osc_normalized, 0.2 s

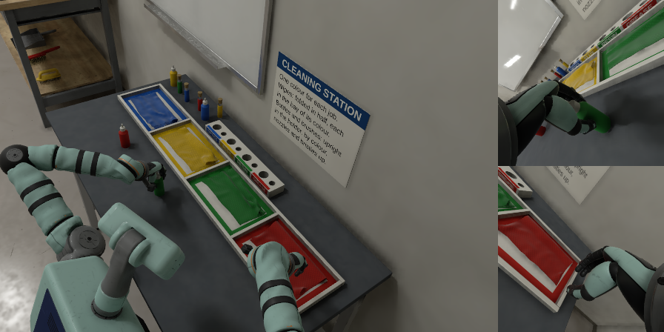R 578 -145 152, 4 3 -100, 100 -1 4, 27, tips 13 19 104, 18 59 105, 3 59 105. L 485 423 62, 15 9 -99, -86 -48 -17, 30, tips 13 -17 104, 18 -60 105, 4 -60 105. Base. Camera 108 -506 1066, 47 56 -68, 80 -59 7

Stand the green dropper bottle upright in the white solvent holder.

[0.000, 0.000, 0.000, 0.000, 0.000, 0.000, 0.33, 0.000, 0.000, 0.000, 0.000, 0.000, 0.000, 0.000, 0.000, 0.000, 0.011, -0.001, 0.120, 0.000, 0.000, 0.000, 0.62, 0.000, 0.000, 0.000, 0.000, 0.000, 0.000, 0.000, 0.000, 0.000, 0.000, 0.000, 0.000]
